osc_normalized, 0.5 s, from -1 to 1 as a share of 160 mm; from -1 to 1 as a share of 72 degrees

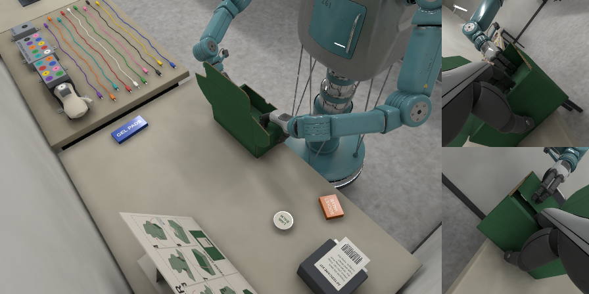R 494 -100 815, 7 10 -99, -5 99 10, 6, tips 16 39 123, 21 59 123, 5 60 124. L 476 109 844, 15 -25 -96, -2 97 -26, 53, tips 16 -15 125, 21 -84 126, 4 -80 126. Base. Camera 946 589 1700, -29 -51 -81, -81 58 -8

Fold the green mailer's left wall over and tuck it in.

[0.000, 0.000, 0.000, 0.000, 0.000, 0.000, 1.00, 0.000, 0.000, 0.000, 0.000, 0.000, 0.000, 0.000, 0.000, 0.000, 0.009, 0.028, -0.049, 0.202, 0.036, 0.025, 0.03, 0.000, -0.035, 0.000, 0.000, -0.006, 0.000, 0.000, 0.000, 0.000, 0.000, 0.000, 0.000]
